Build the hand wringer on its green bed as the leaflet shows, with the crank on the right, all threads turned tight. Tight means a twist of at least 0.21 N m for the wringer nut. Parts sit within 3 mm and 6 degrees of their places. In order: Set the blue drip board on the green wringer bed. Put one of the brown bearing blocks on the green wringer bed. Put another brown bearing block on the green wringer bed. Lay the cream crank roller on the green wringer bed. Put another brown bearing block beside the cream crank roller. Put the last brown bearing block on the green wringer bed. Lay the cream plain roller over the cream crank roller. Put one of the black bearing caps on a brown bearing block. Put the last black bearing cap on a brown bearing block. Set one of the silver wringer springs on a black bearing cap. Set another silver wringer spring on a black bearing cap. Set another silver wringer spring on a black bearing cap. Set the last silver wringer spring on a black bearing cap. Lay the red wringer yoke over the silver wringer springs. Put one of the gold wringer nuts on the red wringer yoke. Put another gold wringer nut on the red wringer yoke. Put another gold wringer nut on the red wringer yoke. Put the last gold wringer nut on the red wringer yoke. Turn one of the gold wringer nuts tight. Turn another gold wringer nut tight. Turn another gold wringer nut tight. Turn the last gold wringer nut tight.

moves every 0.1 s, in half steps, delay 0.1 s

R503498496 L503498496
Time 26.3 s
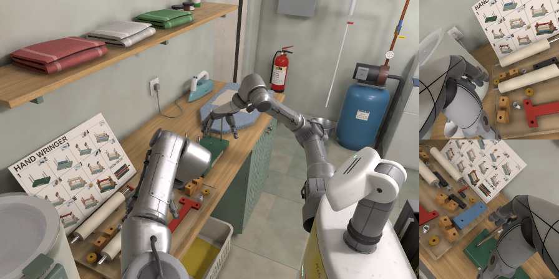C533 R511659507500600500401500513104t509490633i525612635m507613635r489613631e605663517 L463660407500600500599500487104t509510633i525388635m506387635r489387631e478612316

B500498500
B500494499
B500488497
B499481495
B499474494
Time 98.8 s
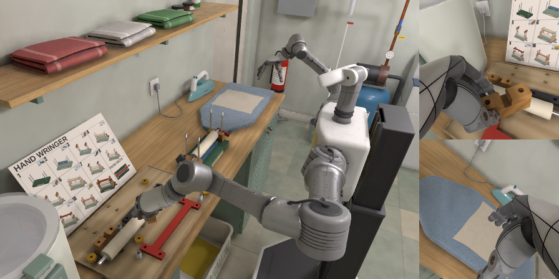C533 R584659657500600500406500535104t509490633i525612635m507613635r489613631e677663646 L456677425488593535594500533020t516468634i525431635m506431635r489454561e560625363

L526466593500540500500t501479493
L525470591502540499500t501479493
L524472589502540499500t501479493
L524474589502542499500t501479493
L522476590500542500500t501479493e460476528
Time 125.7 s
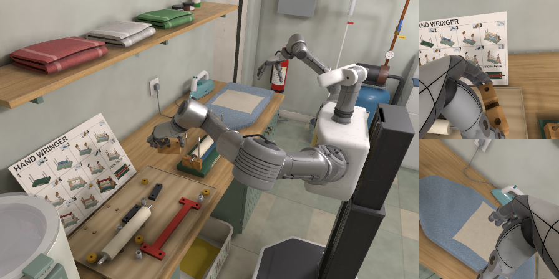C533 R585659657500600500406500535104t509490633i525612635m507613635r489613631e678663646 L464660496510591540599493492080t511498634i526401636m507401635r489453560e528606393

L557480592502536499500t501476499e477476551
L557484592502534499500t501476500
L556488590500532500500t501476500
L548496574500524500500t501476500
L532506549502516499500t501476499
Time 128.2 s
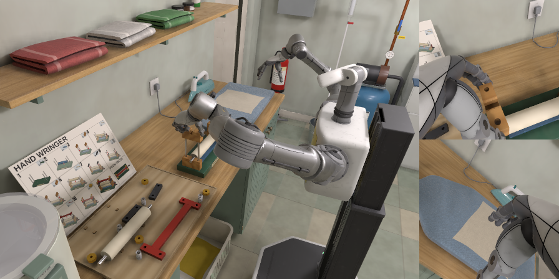C533 R585659657500600500406500535104t509490633i525612635m507613635r489613631e678663646 L483665525524590536591493458080t511498634i526402635m507401635r489453560e518604410

Lt501475500
Lt501476499m500512499
Lt501476499
Lt501476499
L504498498t501476500i499511500
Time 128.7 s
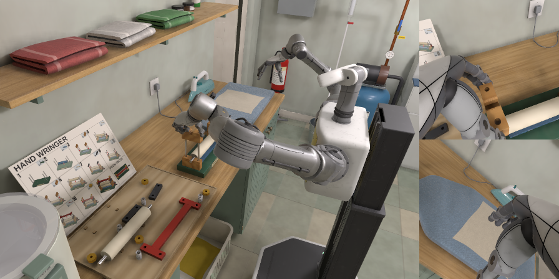C533 R584659657500600500406500535104t509490633i525612635m507613635r489613631e678663646 L483666525524590536591493458080t511498634i526401636m507401635r489453560e518604410

L505492497t501476500
L505488497t501476500
L504492498t501476499
L504498498t501476500
L501504497t501476500
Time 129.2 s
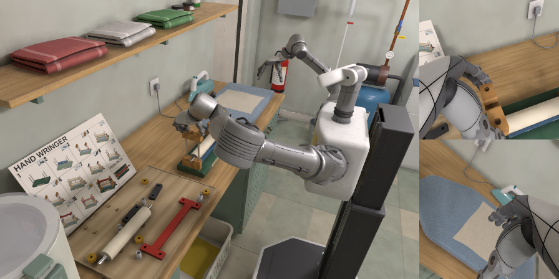C533 R585659657500600500406500535104t509490633i525612635m507613635r489613631e678663646 L483665525524590536591493458080t511498634i526401636m507401635r489453560e518604410

L501506497t501476500
Lt501476500
Lt501476500
Lt501476500
Lt502476500
L503502496t502476500m499512500
L504500495t502476500
Lt502476500
L504500498t501477499m499513499
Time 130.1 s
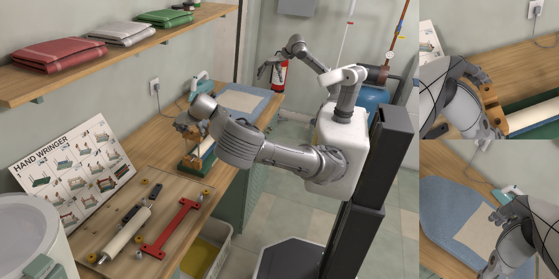C533 R584659657500600500406500535104t509490633i525612635m507613635r489613631e678663646 L483665525524590536591493458081t511497634i526401635m507400635r489453560e518604409

L502500499t501477500
L499500498t501477500
L499502498t501477499
L501504497t501476499
Lt501476499
L503504496t501476500
Lt501476500
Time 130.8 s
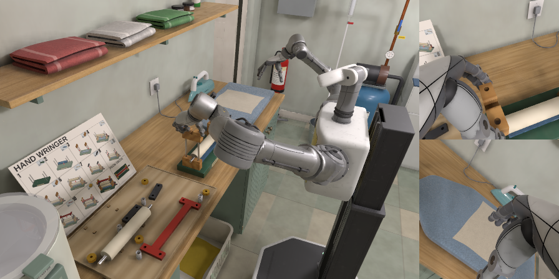C533 R585659657500600500406500535104t509490633i525612635m507613635r489613631e678663646 L483666525523590536591493458080t511498634i526401635m507400635r489453560e518604410

Lt501476500
Lt501476500
Lt501476500
L500500496t501476500
Lt501476500
L504500495t501476500
L505500497t501476499
L503500501t501477499
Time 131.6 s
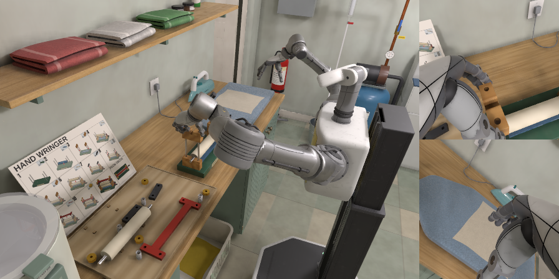C533 R584659657500600500406500535104t509490633i525612635m507613635r489613631e678663646 L483665525524590536591493458080t511497634i526401635m507400635r489453560e518604409

L501502502t501477499
L501504497t501477500
Lt501477500
Lt501477500
Lt501476499m500513499
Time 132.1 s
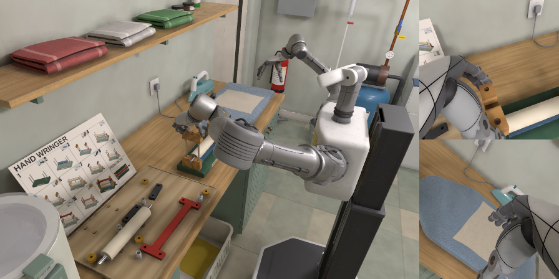C533 R584659657500600500406500535104t509490633i525612635m507613635r489613631e678663646 L483666525524590536591493458081t511498634i526401635m507400635r489453560e518605410

Lt501476499
Lt501476499
L503508496t501477500
L503528496t501477500e493508504
L501550497t501477500
L502568499t500477499
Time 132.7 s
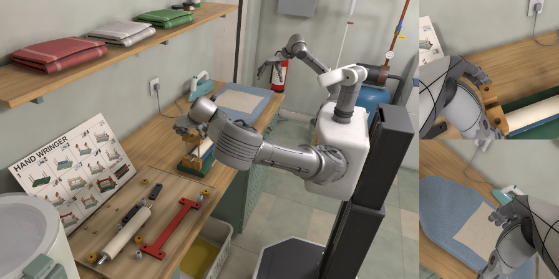C533 R585659657500600500406500535104t509490633i525612635m507613635r489613631e678663646 L483670525523590536591493458081t511498634i526401635m507400635r489453560e517605410

L501578497t501476499
L501578497t500476499
L504566498t500477500
L504546498t500477500e484530504
L504524498t500477500e491514505
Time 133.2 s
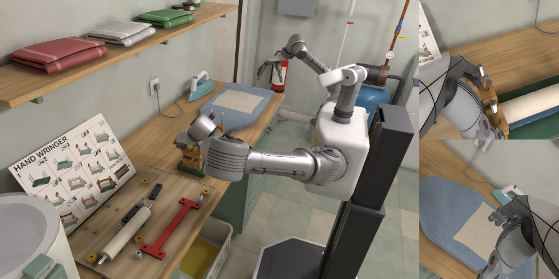C533 R584659657500600500406500535104t509490633i525612635m507613635r489613631e678663646 L483689525524590536591493458081t511498634i526401635m507400635r489453560e511616411

Lt500476499
L501502497t500476499
Lt500477499
Lt500477499
Lt500488501i499506501m500506500
Lt500500501i499500500m500500501
Lt500501500i500499500m500499500
hold
L502490499t500499500i500499500m500499500
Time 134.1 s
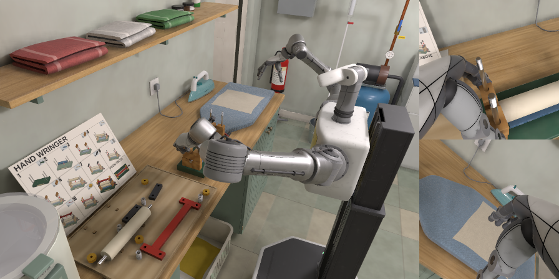C533 R585659657500600500406500535104t509490633i525612635m507613635r489613631e678663646 L483691525524590536591493458084t510500634i525400635m507399636r489453560e510618411

L504470498t500501500i500499500m500499500
L503442496t499504500i500495500m500495500
L501414493t499505500i500495500r500502505
L488418473498500501500t500503500r500503507e536448486
L470446439496500505500r500502508e539466466
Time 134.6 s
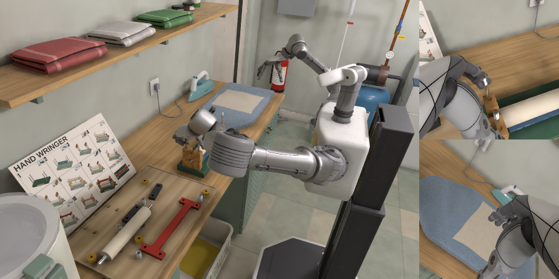C533 R585659657500600500406500535104t509490633i525612635m507613635r489613631e678663645 L483678524523590536591493458094t510504634i526394635m507394635r489455563e514612410

L455478411492500506500r500501506
L450494400491500505500
L449502398489500506500r500500502
L451504402489500506500r500500501
L451506402488500507500e526508464
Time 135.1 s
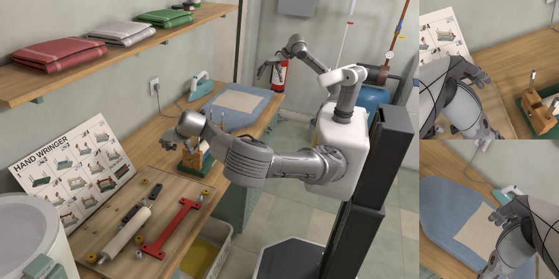C533 R584659657500600500406500535104t509490633i525612635m507613635r489613631e678663646 L470674501519593530591495459094t510504634i525394635m507394635r489456570e523609398

L452508401489502508500e527506465
L452510403489500508500
L451512402489500508500
L451514402486500507500
L452516403488500507500
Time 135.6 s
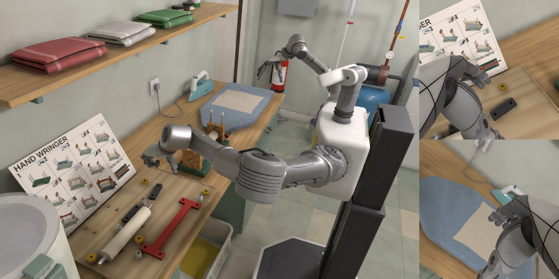C533 R585659657500600500406500535104t509490633i525612635m507613635r489613631e678663646 L457677476513597521591497458094t510504634i525394635m507394635r489456571e530612388

L452518403489500508500e511512483
L453520402489500508500e510510485
L454518404489500508500e506510490
L453522405489500508500e503512492
L453526405489500508500
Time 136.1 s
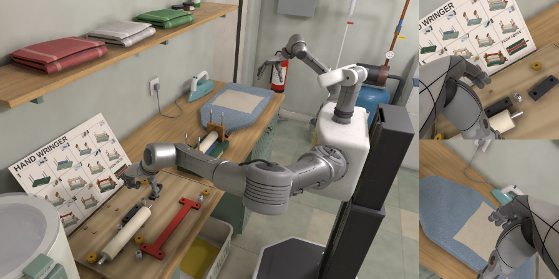C533 R585659657500600500406500535104t509490633i525612635m507613635r489613631e678663646 L443682451507599511591498458094t510504634i525394635m507394635r489456571e533616383

L453532405488500507500
L455538411489500506500
L459544418490500507500
L467544434492500506500
L480540458494500505500
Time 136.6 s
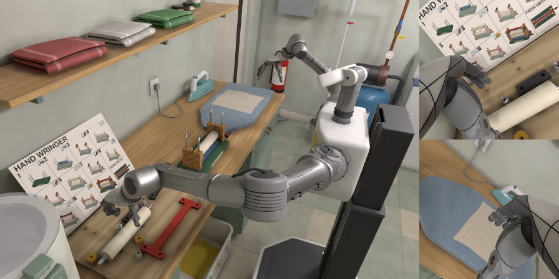C533 R584659657500600500406500535104t509490633i525612635m507613635r489613631e678663646 L431692428501600502591500458094t510504634i525394635m507394635r489456571e532620382

L492528481e490502507
L499514494e494500505
Le496498505
hold
hold
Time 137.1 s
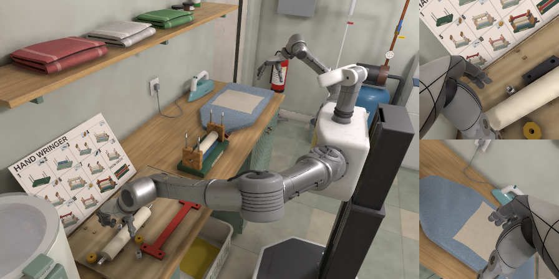C533 R584659657500600500406500535104t509490633i525612635m507613635r489613631e678663646 L429697425500600500591500458094t510504634i525394635m507394635r489456571e530622382

L502502499t501497500i500503500m500503500
L502506499t501493500i500507500m500507500
L502510499t502491500i500510500m500510500
L503512501t502490500i500510500m500511500
L503518501t502490500i500511500m500511500
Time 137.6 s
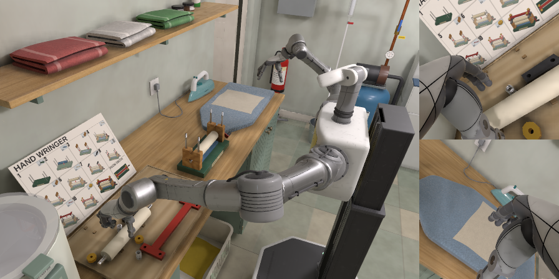C533 R584659657500600500406500535104t509490633i525612635m507613635r489613631e678663646 L429699425500600500591500458078t511496634i525403635m507402635r489456571e530622382

L503528501t500497500i500501500m500501500
L500538500t500490500i500505500m500504499r500500499
L502544499t500499500i500502500m500502500r500500501
L502538499i500501500m500501500
L502528499t500491500i500505500m500506500r500500499
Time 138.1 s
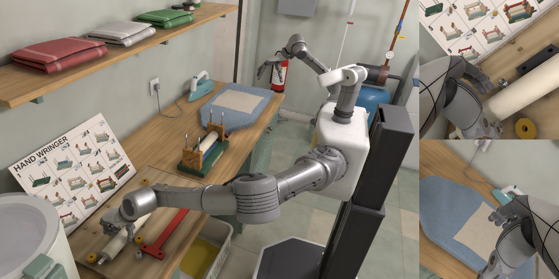C533 R584659657500600500406500535104t509490633i525612635m507613635r489613631e678663646 L429708425500600500591500458060t512487634i525411636m507410635r489456571e528624383

L502512499t500499500i500501500m500501500r500501500
Lt500495500i500503500m500503500r500500499
Lt499504500i500499500m500499500r500500501
hold
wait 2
L503498501
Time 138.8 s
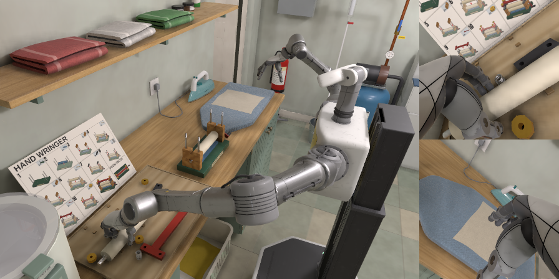C533 R584659657500600500406500535104t509490633i525612635m507613635r489613631e678663646 L429711425500600500591500458057t513486634i525412636m507412635r489457571e527626384

hold
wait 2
Lt501496500i500503500m500503500
Lt501493500i500507500m500507500
Lt502490500i500510500m500510500
Lt502489500i500511500m500511500
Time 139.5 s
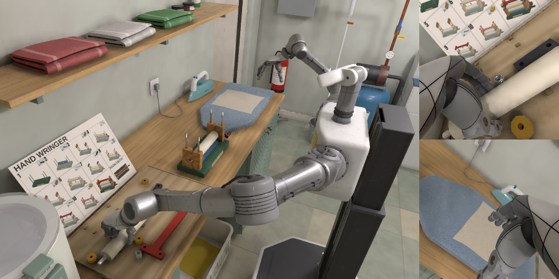C533 R584659657500600500406500535104t509490633i525612635m507613635r489613631e678663646 L429711425500600500591500458048t513482634i525417636m507417635r489456571e527626384

Lt500498500i500502500m500501500
Lt501487497i499505498m500504498r500500498
Lt502473492i499512496m499511495r500500497
Lt503465488i498517495m499516494r500500497
L500488500t503466489r500500497
L501472502t503465488i498519496m499517495r500500497
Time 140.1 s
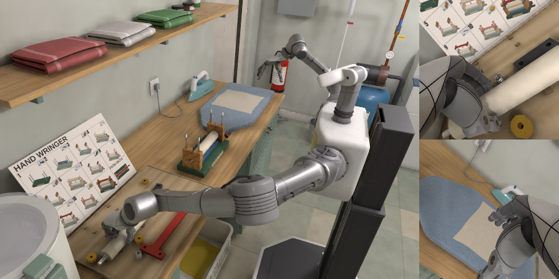C533 R584659657500600500406500535104t509490633i525612635m507613635r489613631e678663646 L429711425500600500591500458038t514476634i525422635m507422634r489456569e527626384

L502444504t503465489r500500497
L506418508t503465488r500500497e514474497
L513396520t503465488r500499497e517468498
L521392536t503465488m500516495r500499497e518466500
L529396550t503465488r500499497e515474499
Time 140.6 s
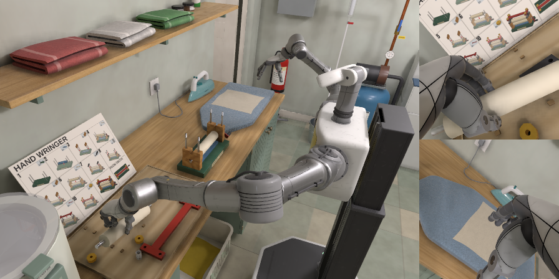C533 R584659657500600500406500535104t509490633i525612635m507613635r489613631e678663645 L429697427499600500591501458037t514476634i525423636m506423634r489456564e531621382

L536406565t503465488r500499498e511474503
L541418573t503465488r500499498
L544428583t503465488r500499499
L546436589t503465488r500499499
L547442590t503465488
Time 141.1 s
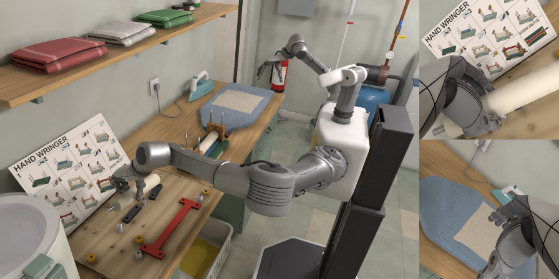C533 R584659657500600500406500535104t509490633i525612635m507613635r489613631e678663646 L438675443499600500591501458037t514476634i525423636m507423634r489454561e534615382

L550448591t502465488e489472526
L552454595t502465488e484468533
L553460596t502465488e482470534
L551464597t502465488e478470541
L550468596t502465488e479470545
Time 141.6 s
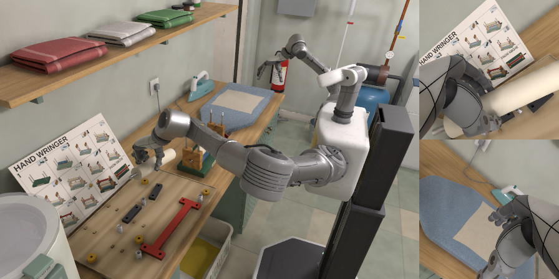C533 R584659657500600500406500535104t509490633i525612635m507613635r489613631e678663646 L451663467499600500591501458037t514476634i525423636m507423634r489454560e532608388

L553470596t502465488e477468551
L554474598t502465488e474468554
L554478598t502465488e474468559
L553482596t502465488e475468565
L554484598t502465488e476468571
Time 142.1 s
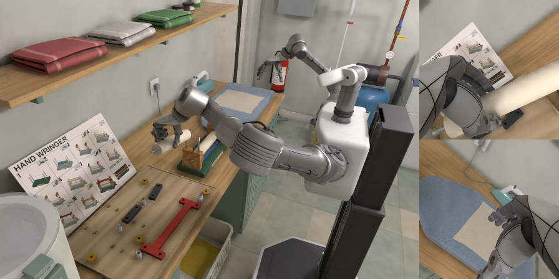C533 R584659657500600500406500535104t509490633i525612635m507613635r489613631e678663645 L464657493499600500591500458037t514476634i525423636m507423635r489454560e527600401

L554486598t502465488e476470576
L554490598t502465488e478472579
L552494599t502465488e481474584
L553498596t502465487e483476588
L553504596t502465487e485480592
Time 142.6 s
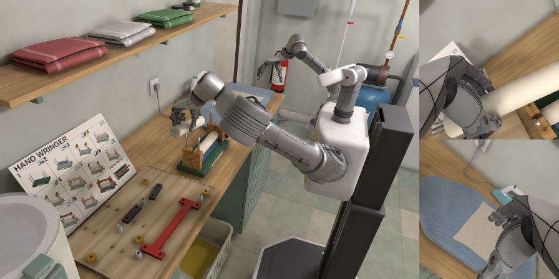C533 R584659657500600500406500535104t509490633i525612635m507613635r489613631e678663646 L478656519499600499591500458037t514476634i525423636m507423634r489454560e522592420

L552508595t502465488e486484593
L550520591t501465488i498519494e487492595
L545536582t501465488e484504590
L534560561t501465488e477520573
L517584527t501465488e470536547
